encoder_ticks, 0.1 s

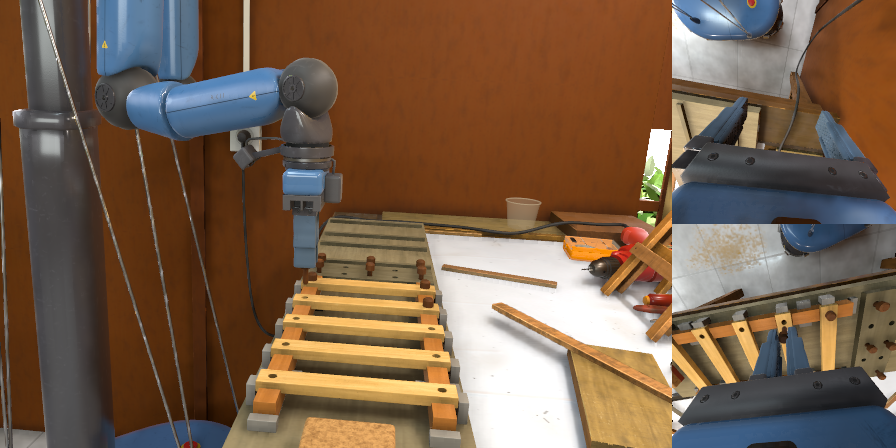R joints 36 -13 114 0 -101 -23, 307 -375 120, 2 0 -100, 22 98 0, 13. L joints 18 -9 114 0 -105 -30, 364 305 137, 0 -1 -100, 21 98 -1, 94. Torso joints 814. Base. Camera 241 -1128 349, 13 96 -24, 99 -13 4
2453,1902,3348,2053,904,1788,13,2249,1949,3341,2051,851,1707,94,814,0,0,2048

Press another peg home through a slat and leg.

2449,1904,3325,2048,917,1790,0,2249,1949,3341,2052,851,1707,94,814,0,0,2048
